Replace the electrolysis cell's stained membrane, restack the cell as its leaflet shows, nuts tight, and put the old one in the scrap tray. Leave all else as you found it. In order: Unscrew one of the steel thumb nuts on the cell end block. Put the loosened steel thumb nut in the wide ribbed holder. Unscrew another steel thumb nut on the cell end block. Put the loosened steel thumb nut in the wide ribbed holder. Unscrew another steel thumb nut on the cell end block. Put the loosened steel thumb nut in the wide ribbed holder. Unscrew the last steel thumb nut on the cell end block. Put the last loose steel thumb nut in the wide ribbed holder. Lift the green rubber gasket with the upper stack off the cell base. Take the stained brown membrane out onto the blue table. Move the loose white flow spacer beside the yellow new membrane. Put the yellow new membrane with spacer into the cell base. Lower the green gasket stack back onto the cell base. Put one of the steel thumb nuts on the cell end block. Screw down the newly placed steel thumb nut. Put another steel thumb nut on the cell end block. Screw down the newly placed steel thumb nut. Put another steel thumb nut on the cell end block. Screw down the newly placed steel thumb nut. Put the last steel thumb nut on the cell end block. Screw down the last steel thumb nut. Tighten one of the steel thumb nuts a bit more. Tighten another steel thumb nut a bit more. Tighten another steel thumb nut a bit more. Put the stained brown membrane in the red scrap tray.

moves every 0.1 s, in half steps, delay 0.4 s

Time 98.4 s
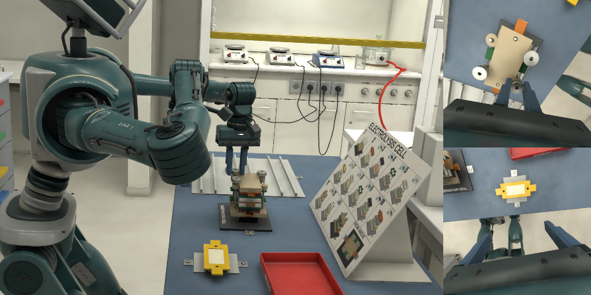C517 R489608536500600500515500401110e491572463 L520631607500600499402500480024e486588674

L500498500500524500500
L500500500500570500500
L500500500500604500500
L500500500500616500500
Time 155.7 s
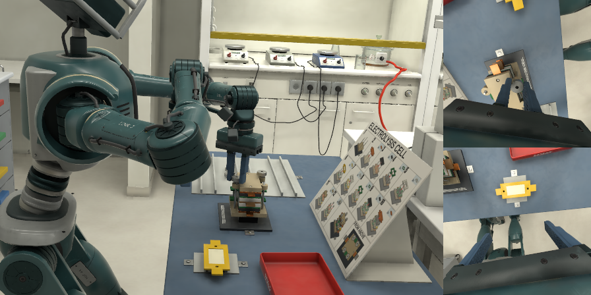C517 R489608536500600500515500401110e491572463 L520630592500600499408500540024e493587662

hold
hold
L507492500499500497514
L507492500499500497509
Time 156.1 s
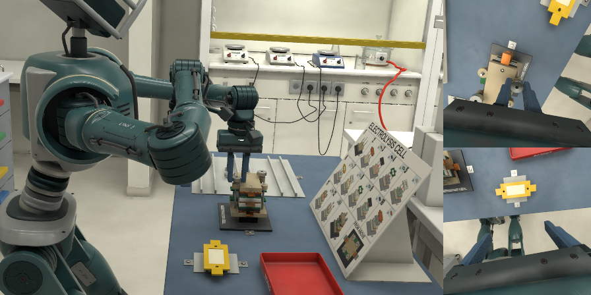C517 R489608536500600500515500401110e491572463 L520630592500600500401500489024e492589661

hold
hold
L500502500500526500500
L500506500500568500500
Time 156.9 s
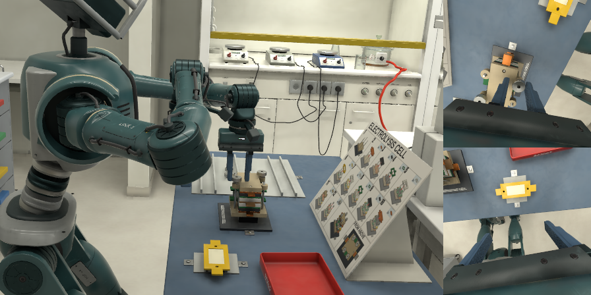C517 R489608536500600500515500401110e491572463 L521629592501600499400501501033e493588661

L500500500500612500500
L500498500499612502500
L500498500499612502500
L500500500498612499500
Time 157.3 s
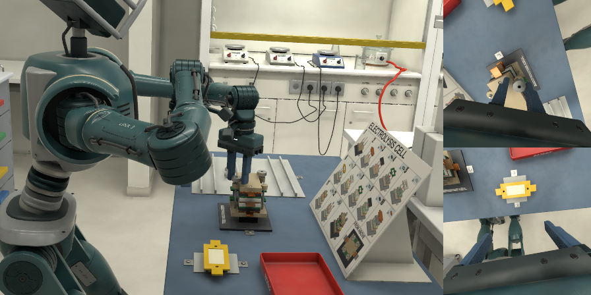C517 R489608536500600500515500401110e491572463 L521630592501600500430501571033e493587661

L498500499498612499500
L500500500500612500500
L500500500500612500500
L500500500500612500500
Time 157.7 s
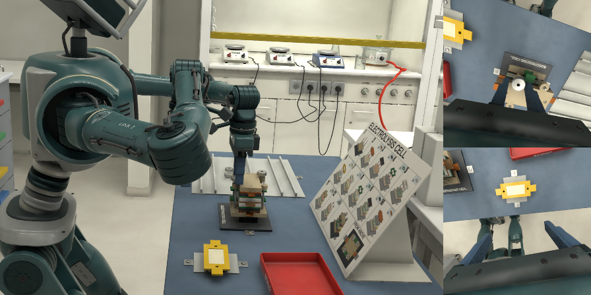C517 R489608536500600500515500401110e491572463 L521630592500600500503500600033e493585661

L500500500500612500500
L500500500500610500500
L500500500499610502500
L500500500499612502500
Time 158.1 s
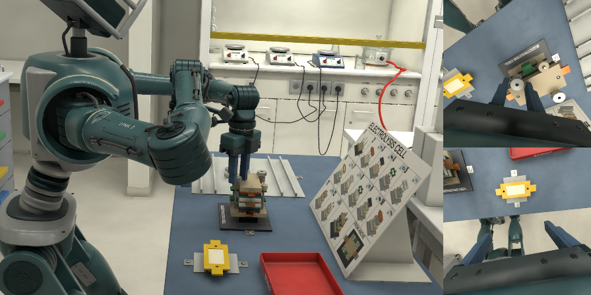C517 R489608536500600500515500401110e491572463 L521630592501600500574500567033e493584662

L502500501500612500500
L500500500498612499500
L500500500498588499500
L502500501500546500500
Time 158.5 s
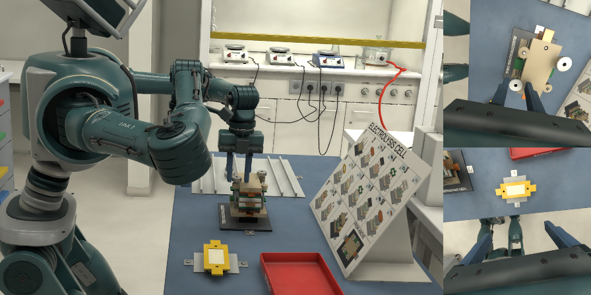C517 R489608536500600500515500401110e491572463 L521630592500600500600500494033e493583662

hold
hold
hold
L500500500500498500467
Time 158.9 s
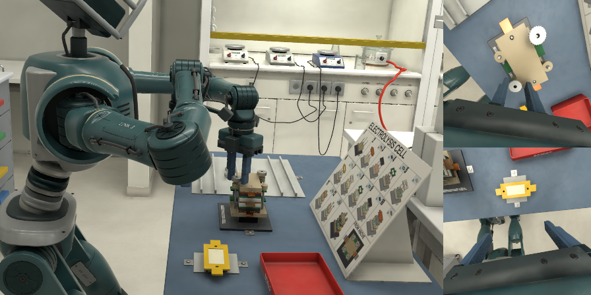C517 R489608536500600500515500401110e491572463 L521630592501600500573499432033e493582662

hold
hold
hold
L505500496498476499500
L505500496498434499500
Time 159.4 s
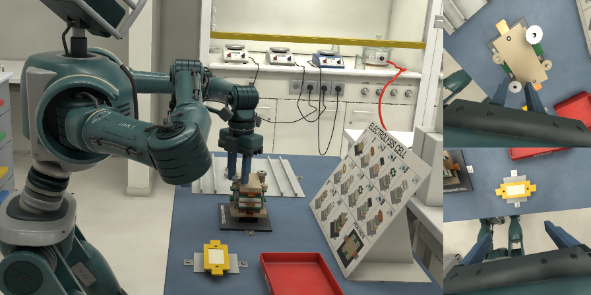C517 R489608536500600500515500401110e491572463 L521630593501600501572500431032e493582662

L506500494498402499500
L506500494498388499500
L506500494501386498500
L506500494501386498500
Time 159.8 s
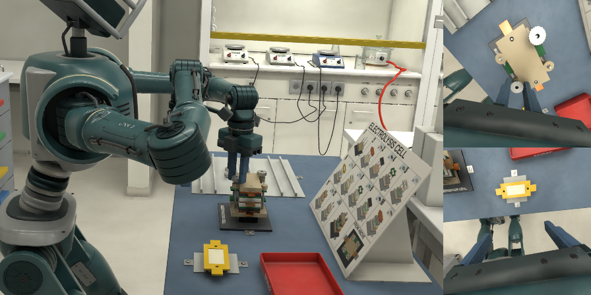C517 R489608536500600500515500401110e491572463 L520630593500600501576500435025e493582662

L507500493499386497500
L509500494499386497500
L509500494499386497500
L509498494499386497500
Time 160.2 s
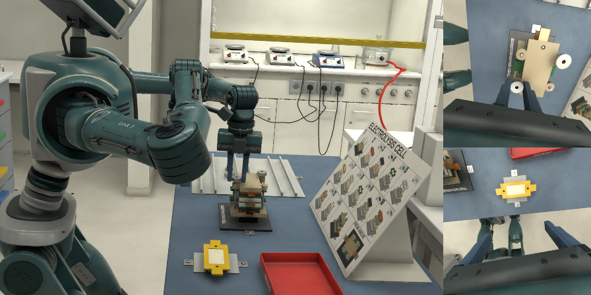C517 R489608536500600500515500401110e491572463 L520630593500600501600500503025e493583662

L510498495500386496500
L510498495500386496500
L510498495500386496500
L509496496500386496500
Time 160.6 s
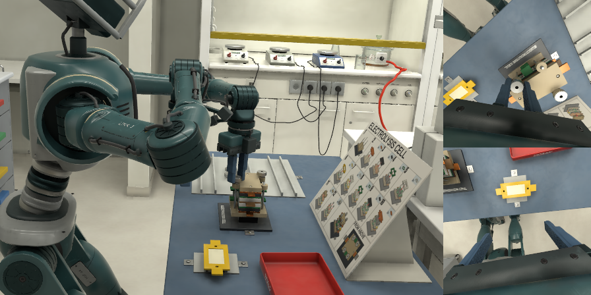C517 R489608536500600500515500401110e491572463 L520630593499600501567500574025e493584662

L511496497502386497500
L511496497502386497500
L510496499502386497500
L510494499502386497500
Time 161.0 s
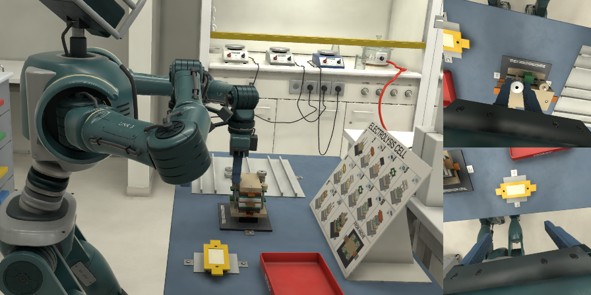C517 R489608536500600500515500401110e491572463 L520630593499600500494500600025e493585662

L510494499502386497500
L508494498501386498500
L507494500501410498500
L507494500501452498500
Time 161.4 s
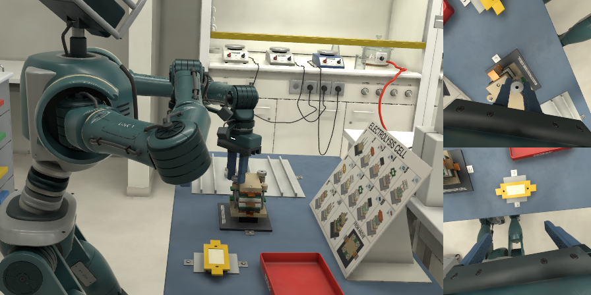C517 R489608536500600500515500401110e491572463 L520630592500600499424500565025e493586662

hold
hold
hold
L507494500499498497515
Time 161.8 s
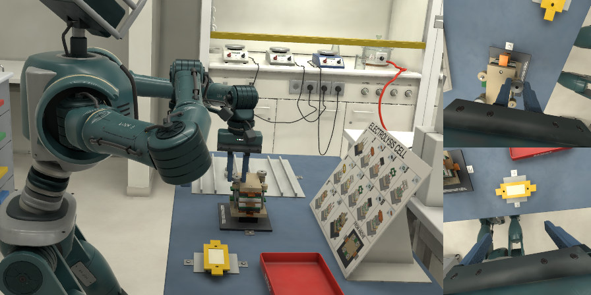C517 R489608536500600500515500401110e491572463 L520630592500600500400500496025e493588661

L507494500499498497508
hold
hold
L500502500500526500500
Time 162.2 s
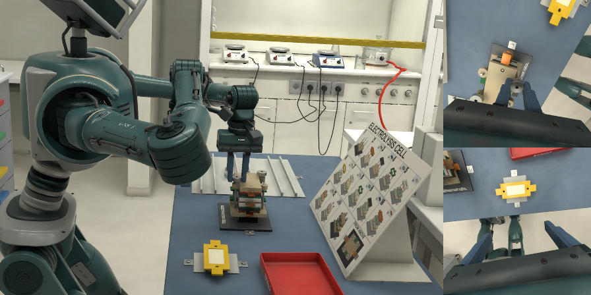C517 R489608536500600500515500401110e491572463 L520630592500600500401500490025e493588661

L500506500500570500500
L500506500500604500500
L500504500500614500500
L502502501500616500500
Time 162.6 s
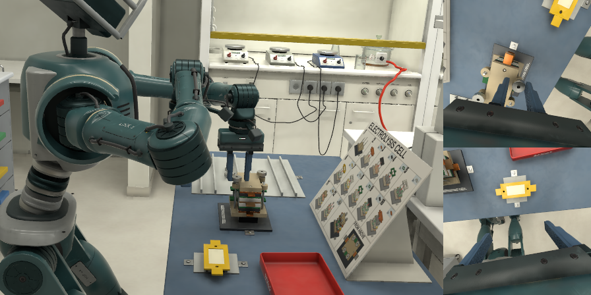C517 R489608536500600500515500401110e491572463 L521629592501600500401501489033e493587661

L502500501500618500500
L502500501500618500500
L500500500500618500500
L500500500497616501500
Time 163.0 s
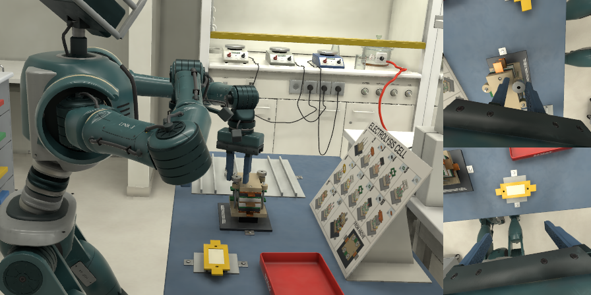C517 R489608536500600500515500401110e491572463 L521630592501600500413501550033e493586661

L500500500497616501500
L500500500500616500500
L500500500500618500500
L500498500500618500500
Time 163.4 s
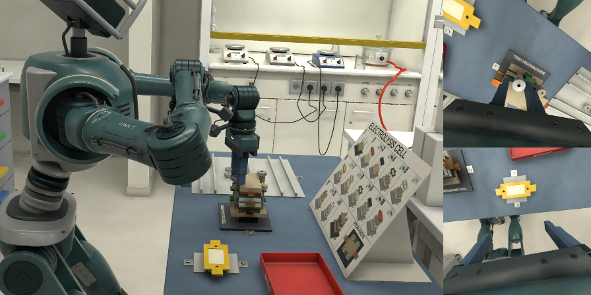C517 R489608536500600500515500401110e491572463 L521630592501600500479500598033e493585662

L500500500500618500500
L500500500498616499500
L500500500499616502500
L500500500500618500500
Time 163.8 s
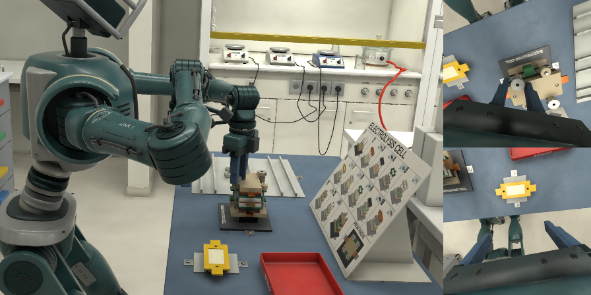C517 R489608536500600500515500401110e491572463 L521630592500600500559500581033e493584662

L500500500500618500500
L500500500500616500500
L502500501500616500500
L502500501500618500500
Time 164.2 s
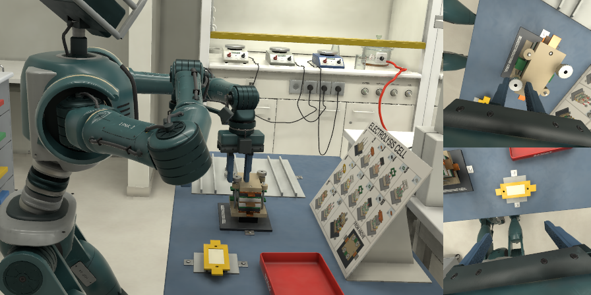C517 R489608536500600500515500401110e491572463 L521630592501600500599499510033e493583662

L502500501499618502500
L500500500499616502500
L500500500500616500500
L500500500498616499500
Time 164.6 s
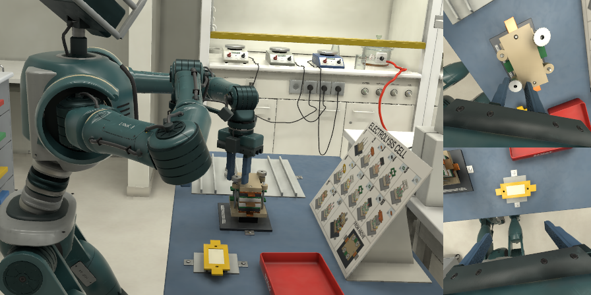C517 R489608536500600500515500401110e491572463 L521630592501600501574500433033e493582662

L500500500500618500500
L500500500500618500500
L500500500500618500500
L500500500500592500500
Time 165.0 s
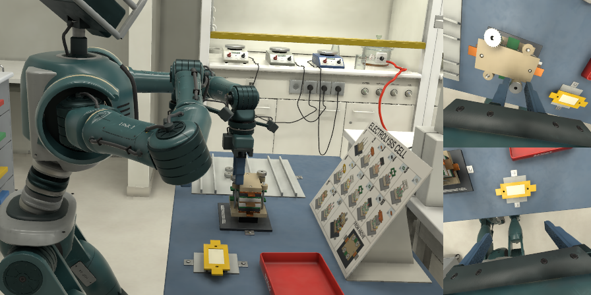C517 R489608536500600500515500401110e491572463 L521630592501600500499500400033e493581662

L500500500500546500500
hold
hold
L500500500500500500467
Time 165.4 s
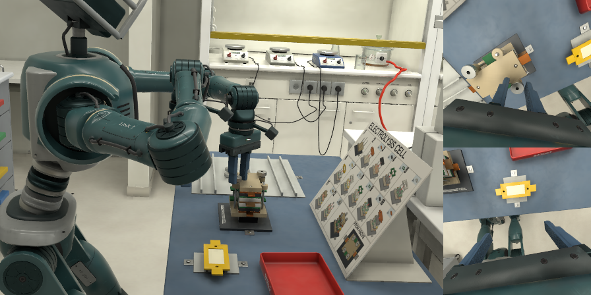C517 R489608536500600500515500401110e491572463 L521630592501600500425501434033e493580662

hold
hold
hold
L503500502500492500500
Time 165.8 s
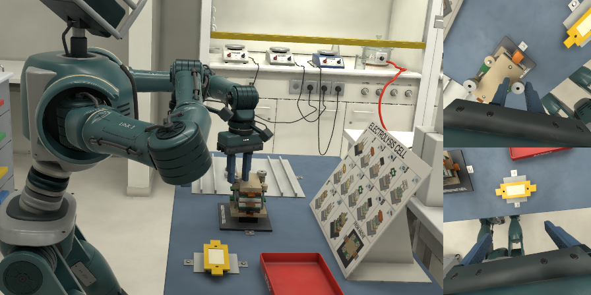C517 R489608536500600500515500401110e491572463 L521630592501600500413501451033e493580662

L503500502500452500500
L503500502501410498500
L503500502501386498500
L503500502500382500500
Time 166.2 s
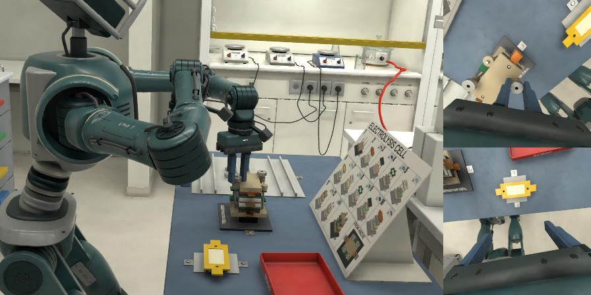C517 R489608536500600500515500401110e491572463 L521630592501600500413500451024e493580662

L502500501500382500500
L501500498500384500500
L501500498500382500500
L502500497500382500500
